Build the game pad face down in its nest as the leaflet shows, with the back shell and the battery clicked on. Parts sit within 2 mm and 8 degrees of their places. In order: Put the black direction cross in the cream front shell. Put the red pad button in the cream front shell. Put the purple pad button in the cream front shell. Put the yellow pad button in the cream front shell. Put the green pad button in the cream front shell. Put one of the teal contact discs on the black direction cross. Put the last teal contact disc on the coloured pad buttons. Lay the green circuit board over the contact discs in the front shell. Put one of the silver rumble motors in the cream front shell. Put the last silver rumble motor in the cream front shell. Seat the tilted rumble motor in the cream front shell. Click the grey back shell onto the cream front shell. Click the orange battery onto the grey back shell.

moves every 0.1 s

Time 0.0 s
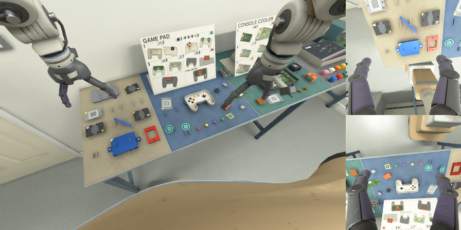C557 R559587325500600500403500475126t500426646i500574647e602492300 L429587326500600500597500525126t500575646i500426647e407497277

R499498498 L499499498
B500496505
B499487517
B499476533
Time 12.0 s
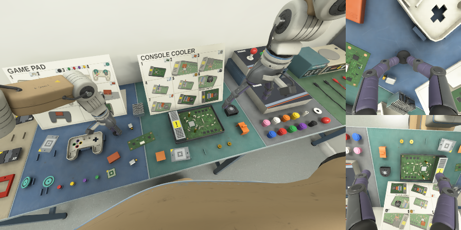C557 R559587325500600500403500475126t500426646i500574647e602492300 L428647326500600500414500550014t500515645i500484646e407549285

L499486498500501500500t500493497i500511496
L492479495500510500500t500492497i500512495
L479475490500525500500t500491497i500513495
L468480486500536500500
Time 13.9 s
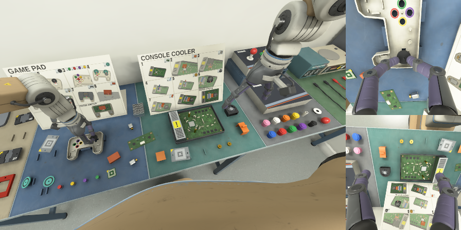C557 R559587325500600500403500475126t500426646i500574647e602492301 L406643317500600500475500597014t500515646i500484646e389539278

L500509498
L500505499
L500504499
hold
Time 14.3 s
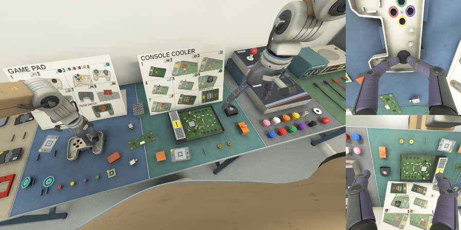C557 R559587325500600500403500475126t500426646i500574647e602492301 L406647317500600500475500597014t500515646i500484646e390542278

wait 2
Lt500493497i500511496
Lt500499499i500504498
Lt500506500i500497500
Lt500508501i500494501
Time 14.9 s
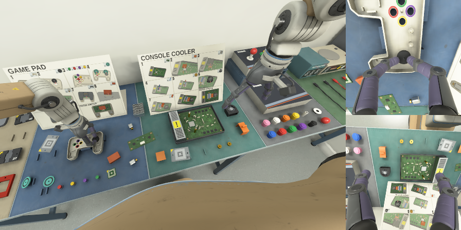C557 R559587325500600500403500475126t500426646i500574647e602492301 L406647317500600500475500597014t500516645i500485645e390542278

Lt500508501i500492502
Lt500504500i500495501
Lt500501500
hold
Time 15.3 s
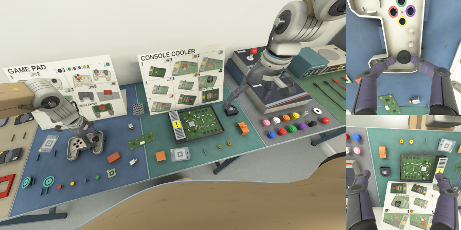C557 R559587325500600500403500475126t500426646i500574647e602492301 L406647317500600500475500597028t500523646i500478647e390542278

L500494498
L500486498
L496480489
L489479473500502500500
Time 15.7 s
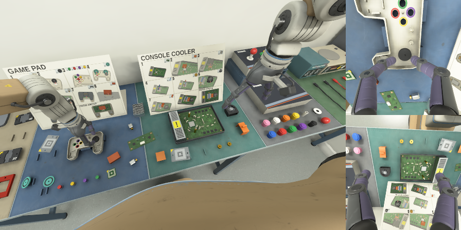C557 R559587324500600500403500475126t500426646i500574647e602492300 L406642316500600500475500597028t500523646i500478647e387538276

L482484458500503500500
L478492449500504500500e463497464
L476496445499505499500
L477499445499505499500
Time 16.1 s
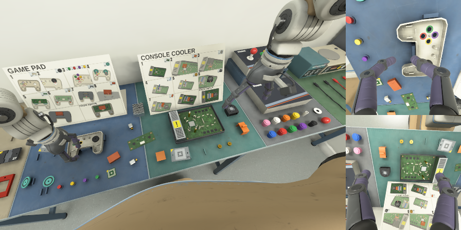C557 R559587325500600500403500475126t500426646i500574647e602492301 L397637296500600501481499598028t500523646i500478647e371535261

L477500445499505500500e472505453
L477501446500504500500
L480505450500504500500
L485510461
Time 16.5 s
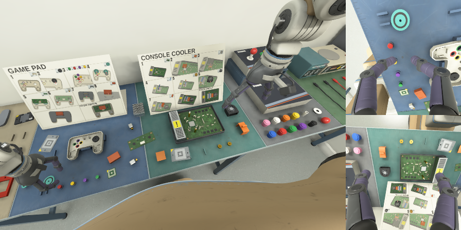C557 R559587325500600500403500475126t500426646i500574647e602492301 L388639273500600501488499599028t500523646i500478647e360536239

L490510475499501500500e495511477
L496505489
hold
hold
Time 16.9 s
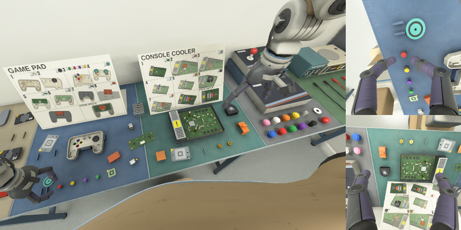C557 R559587325500600500403500475126t500426646i500574647e602492301 L385642267501600500489500599028t500523646i500478647e359539233

hold
hold
hold
L501499500
hold
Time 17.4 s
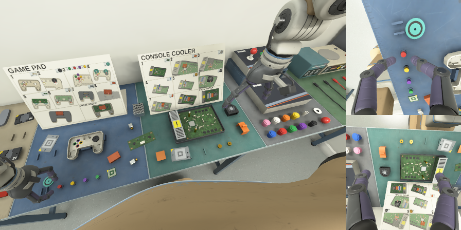C557 R559587325500600500403500475126t500426646i500574647e602492301 L385642267500600500489500599028t500523646i500478647e359539233

hold
L501498499
hold
L501500499t500499500i500501500
L502510499t500496499i500506498
L503518499t500499500i500501500
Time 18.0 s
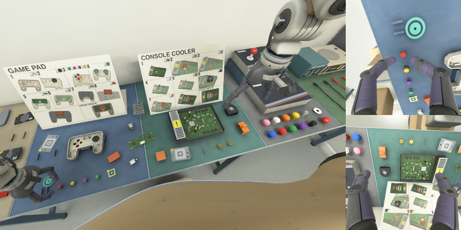C557 R559587325500600500403500475126t500426646i500574647e602492301 L385644267501600500489500599026t500521646i500479646e359540234

L502517499t500496499i500506498
L501512499t500501500i500499500
L501505499t500500501i500499501
L501501499t500501501
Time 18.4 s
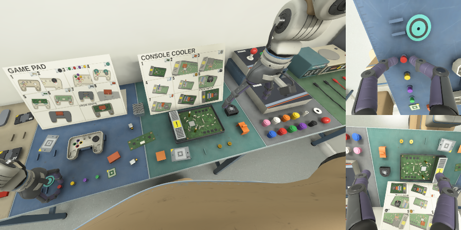C557 R559587325500600500403500475126t500426646i500574647e602492301 L386650267500600500489500599022t500520646i500481646e360543236

hold
hold
Lt500494500i500505500
hold
Lt500494500i500506500
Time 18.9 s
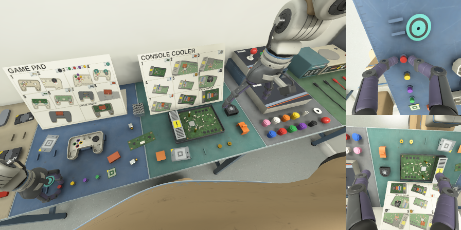C557 R559587325500600500403500475126t500426646i500574647e602492301 L386650267500600500489500599017t500516646i500483647e360543236

Lt500494500i500505500
Lt500494500i500505500
Lt500499499i500501499
Lt500496498i500506497
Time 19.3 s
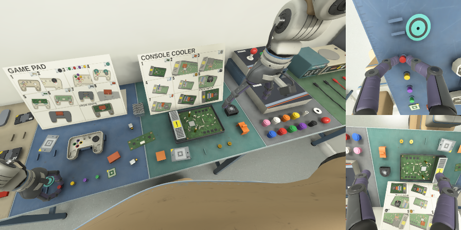C557 R559587325500600500403500475126t500426646i500574647e602492301 L386650267500600500489500599010t500513647i500486647e360543236

Lt500493496i500511495
L500497499
L500489499500501500500
L501480502500503500500t500496498i500506498
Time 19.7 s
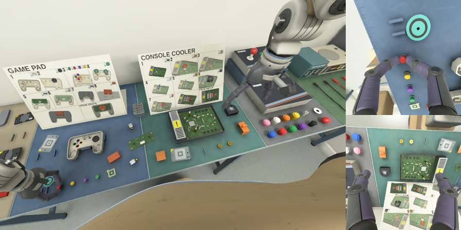C557 R559587325500600500403500475126t500426646i500574647e602492301 L386648267501600500489500599008t500512646i500487646e360542235

L502473517500512501500t500497499i500505499
L502472533500523501500
L502479548500532500500e512486539
L503489557500538500500
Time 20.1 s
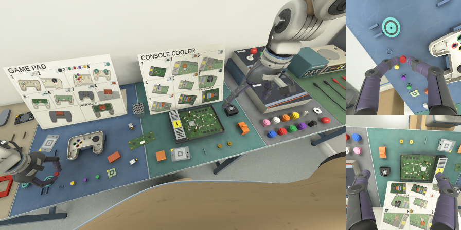C557 R559587325500600500403500475126t500426646i500574647e602492301 L386638280500600500520500598009t500512646i500486647e362537244

L504497561500539500500
L504501558500537501500
L503508548501529501500t500495498i500507497
L502513532501517500500i500508497
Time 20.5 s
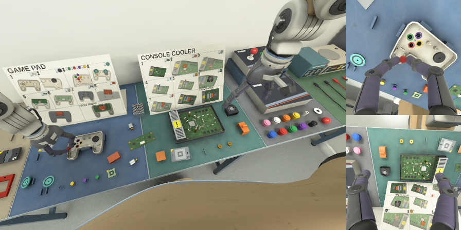C557 R559587325500600500403500475126t500426646i500574647e602492300 L387639304500600499566500575009t500512646i500487647e373537263

L501509516501508500500t500494498i500509497
L500502504t500493497i500510496
Lt500494498i500508497
Lt500497499i500505498
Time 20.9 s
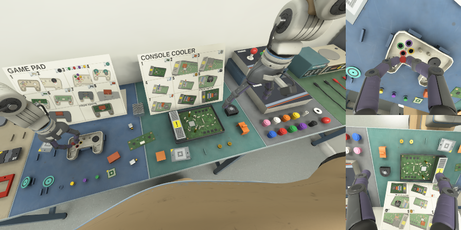C557 R559587324500600500403500475126t500426646i500574647e602492300 L388642309500600500571500570009t500512646i500487646e376539267

Li500504498
hold
hold
L500499498
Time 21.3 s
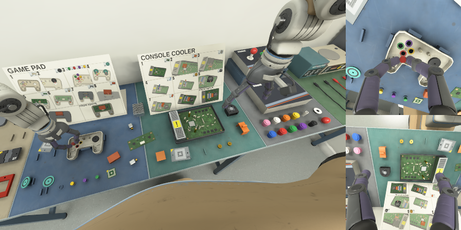C557 R559587325500600500403500475126t500426646i500574647e602492300 L387642309500600500571500570009t500513646i500486646e376539267

hold
hold
hold
L501503499
L501506499
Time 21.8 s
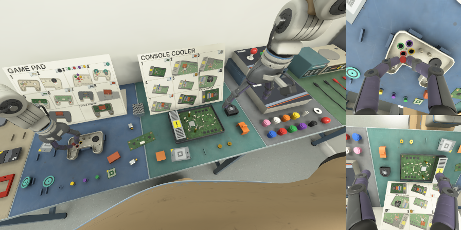C557 R559587325500600500403500475126t500426646i500574647e602492300 L388643309500600500571500570009t500513646i500486646e376539267

L501507499
L501507498
L500507498
L500505499
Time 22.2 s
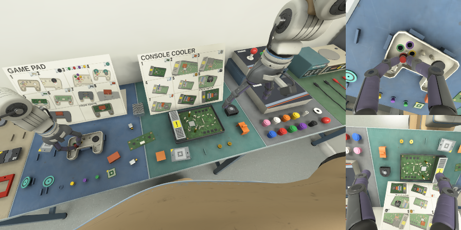C557 R559587325500600500403500475126t500426646i500574647e602492300 L388647309500600500571500570009t500513646i500486646e377542267

hold
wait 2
Lt500498499i500502499
Lt500499500i500501500
Lt500502500i500498500
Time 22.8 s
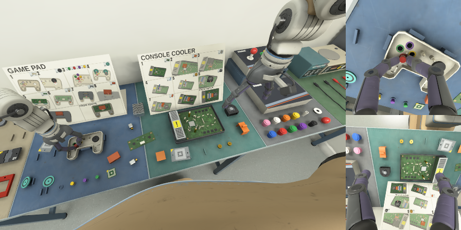C557 R559587325500600500403500475126t500426646i500574647e602492300 L388647309500600500571500570010t500513646i500486646e377542267

Lt500503500i500497500
Lt500503500
Lt500503500i500499500
L500494499
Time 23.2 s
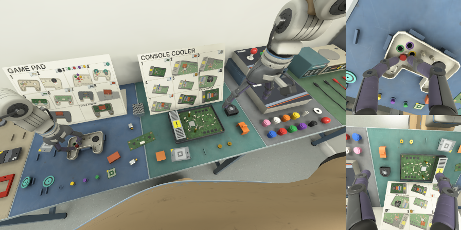C557 R559587325500600500403500475126t500426646i500574647e602492300 L388647309500600500571500570016t500516646i500483646e377542267

L500486498
L505479490
L514476476500498500500
L522481462500496500500
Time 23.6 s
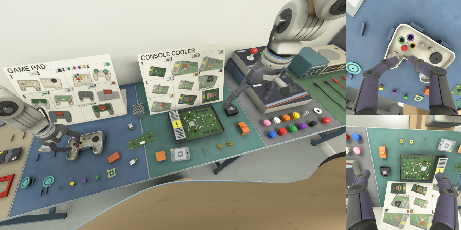C557 R559587324500600500403500475126t500426646i500574647e602492300 L390640304500600501570500571017t500517646i500483646e373537263

L526489453499495500500
L528496450499495500500e491499487
L530500448499495500500
L527505453500496499500
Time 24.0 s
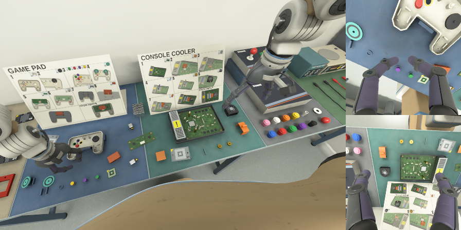C557 R559587325500600500403500475126t500426646i500574647e602492301 L402638284499600501565500576017t500517646i500483646e368537256

L520511464499497499500
L513511477
L507505490
L502500497
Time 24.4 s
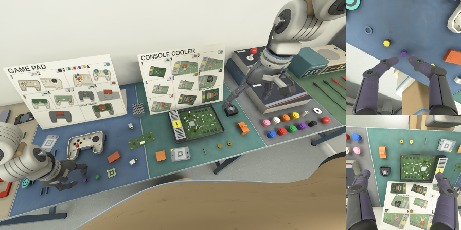C557 R559587325500600500403500475126t500426646i500574647e602492301 L408642273500600500563500578017t500517646i500483646e368541256

hold
hold
L501510499t500503500i500497500
L502520499
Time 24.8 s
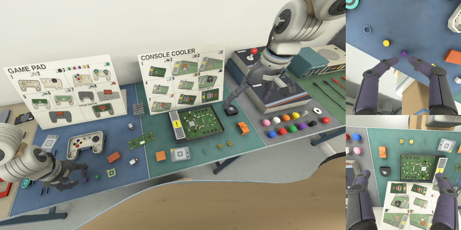C557 R559587325500600500403500475126t500426646i500574647e602492301 L408644273500600500563500578018t500518646i500483646e368543256

L501518499i500497500
L500512499501500500500
L500506499
hold
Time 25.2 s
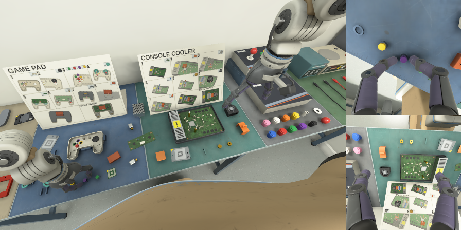C557 R559587325500600500403500475126t500426646i500574647e602492301 L409650273500600500563500578023t500520646i500480646e369547256

hold
hold
Lt500494500i500505500
hold
Lt500494500
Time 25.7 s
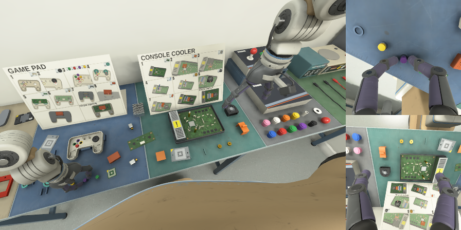C557 R559587325500600500403500475126t500426646i500574647e602492301 L409650273500600500563500578016t500516646i500483646e369547256

Lt500494500i500505500
Lt500494500i500505500
Lt500500499i500505500
Lt500496498i500504498
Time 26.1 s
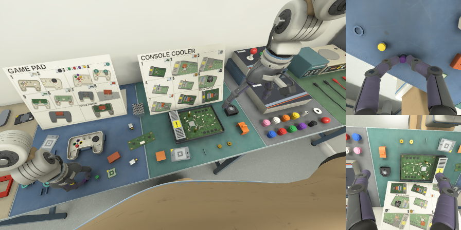C557 R559587325500600500403500475126t500426646i500574647e602492301 L409650273500600500563500578010t500513647i500486647e369547256

Lt500493497i500509496
L500493499t500491497
L500483500i500509496
L494474510500503500500
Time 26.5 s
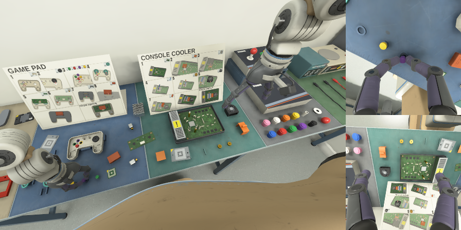C557 R559587325500600500403500475126t500426646i500574647e602492301 L409647273500600500563500578009t500512646i500486647e368545255

L485470528500508500500i500510496e500474505
L477476544500512500500
L471487554500515500500
L469496557500516500500
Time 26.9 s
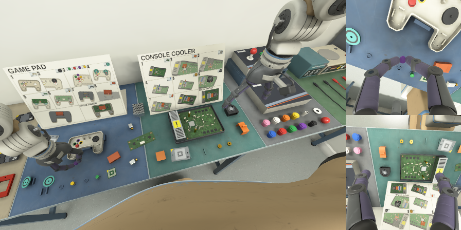C557 R559587325500600500403500475126t500426646i500574647e602492301 L399638290500600500574500567009t500511646i500486646e369536258

L468499559500516501500
L472504552501513501500
L478511541501509501500
L486512526501506501500
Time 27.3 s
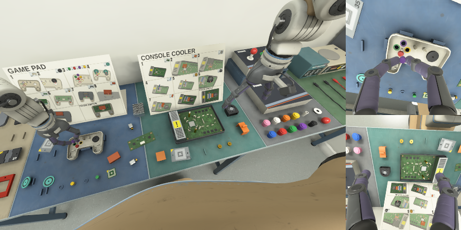C557 R559587325500600500403500475126t500426646i500574647e602492300 L387640313501600499586500552009t500511646i500486646e379538269

L494506511
hold
hold
hold
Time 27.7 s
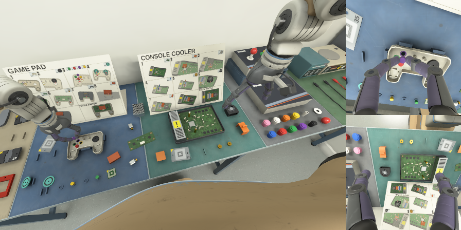C557 R559587324500600500403500475126t500426646i500574647e602492300 L386642316500600500587500549009t500511646i500486646e381540271

L501503498
L501508498
L501509498
L501508498
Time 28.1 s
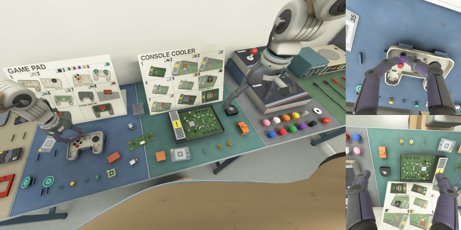C557 R559587325500600500403500475126t500426646i500574647e602492300 L386645316500600500587500549009t500511646i500486646e382542272

L500506499
L500504498
hold
hold
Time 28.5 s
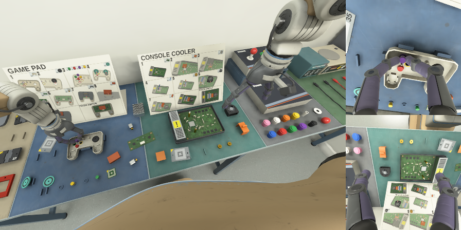C557 R559587325500600500403500475126t500426646i500574647e602492300 L386648315500600500587500549009t500511646i500486646e382543272

L500499499
hold
hold
Lt500495498i500508497
Lt500498499i500503499
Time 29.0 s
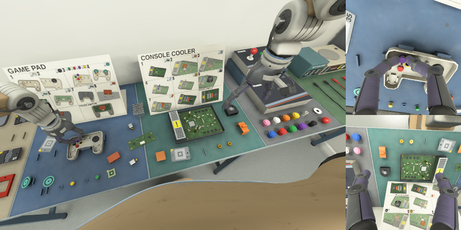C557 R559587325500600500403500475126t500426646i500574647e602492301 L386648316500600500587500549009t500511646i500486646e382543272

Lt500501500i500499500
Lt500503500i500497500
Lt500504500i500497500
Lt500503500
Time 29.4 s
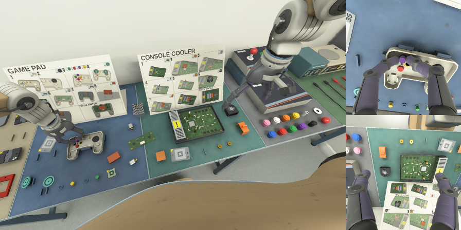C557 R559587325500600500403500475126t500426646i500574647e602492301 L386648316500600500587500549014t500514646i500483647e382543272

Li500500499
Li500501500
L501497499
L501488498t500502500
L502478494500496500500
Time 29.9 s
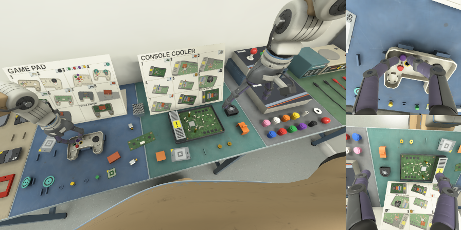C557 R559587325500600500403500475126t500426646i500574647e602492300 L386646316500600500587500549015t500516646i500484646e382542272

L506476474500483500500t500502500
L510479454500469500500e470486469
L511487445500459499500
L513495442499454499500i500499500
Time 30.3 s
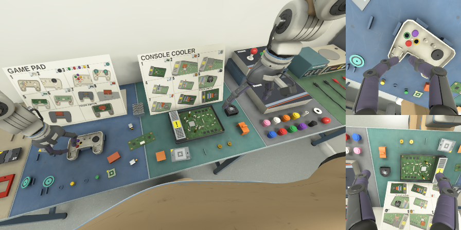C557 R559587324500600500403500475126t500426646i500574647e602492300 L389638300500600501560499580017t500518646i500484646e370537259

L513500441499453499500
L513502442499454500500
L512507448499463500500
L510512459499475499500
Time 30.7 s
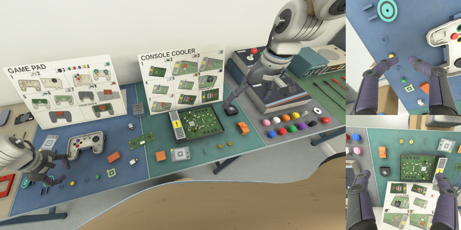C557 R559587325500600500403500475126t500426646i500574647e602492301 L395639276499600501501499600018t500518646i500483647e362540245

L507509476500487499500
L502503492500496500500
hold
hold
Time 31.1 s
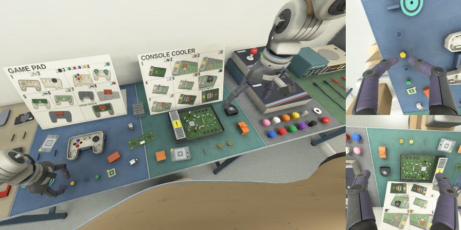C557 R559587325500600500403500475126t500426646i500574647e602492301 L396642270500600500489500599018t500518646i500483647e361542242

L502509499t500503500i500497500
L503519498e505510508
L502518498e505507509
L502512499e503506505
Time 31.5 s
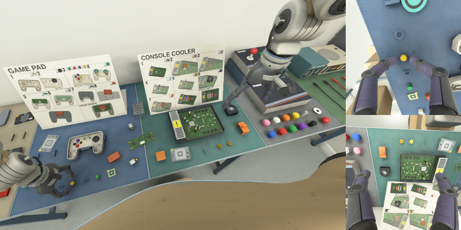C557 R559587325500600500403500475126t500426646i500574647e602492301 L397648270500600500489500599023t500520646i500480647e363545244

L501506500
hold
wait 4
L501498500
hold
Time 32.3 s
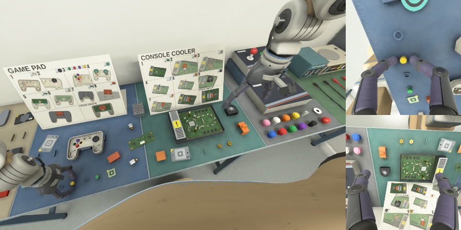C557 R559587325500600500403500475126t500426646i500574647e602492301 L397650270500600500489500599024t500521646i500480647e363546244

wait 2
Lt500495500i500505500
hold
Lt500495500i500505500
Lt500495500i500505500
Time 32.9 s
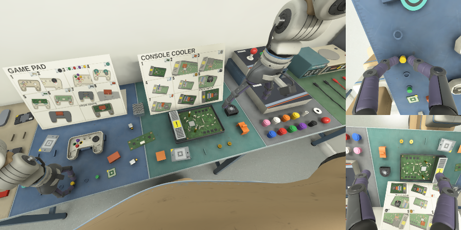C557 R559587325500600500403500475126t500426646i500574647e602492301 L397650270500600500489500599015t500516646i500484647e363546244

Lt500495500i500505500
Lt500495500i500505500
Lt500498499i500504498
Lt500495497i500509496
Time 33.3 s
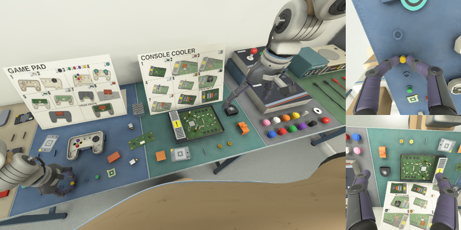C557 R559587325500600500403500475126t500426646i500574647e602492301 L397650270500600500489500599010t500513647i500486647e363546244

Lt500494497i500511495
Lt500493497
L500494499
L500484500
